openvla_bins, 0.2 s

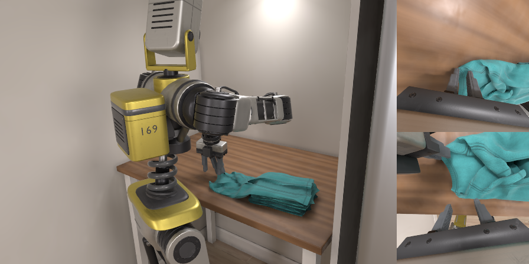R 55 148 1252, 5 93 37, 87 14 -47, 51. L 94 168 1387, 31 95 8, 72 -18 -67, 18. Base. Camera 1424, -6 -95 -31

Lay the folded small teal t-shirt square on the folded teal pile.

128 138 132 127 128 128 119 131 125 127 128 124 129 60 128 128 128
